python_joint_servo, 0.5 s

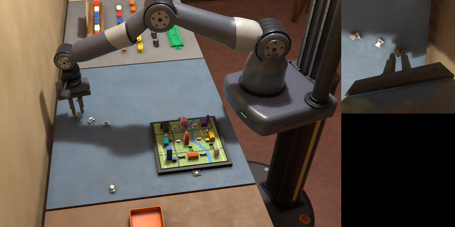R joints 19 78 32 0 70 -104, 680 -209 879, 0 0 -100, 100 -8 0, 18. Torso joints 589. Base. Camera 753 916 1768, -27 -71 -64, -93 36 -1
arm.servo_j([0.326, 1.362, 0.565, 0.003, 1.219, -1.821])
arm.gripper.move(0.018)
torso.move(0.589)
base.move(0.000, 0.000, 0.000)

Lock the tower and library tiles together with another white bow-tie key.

arm.servo_j([0.326, 1.373, 0.568, 0.005, 1.200, -1.819])
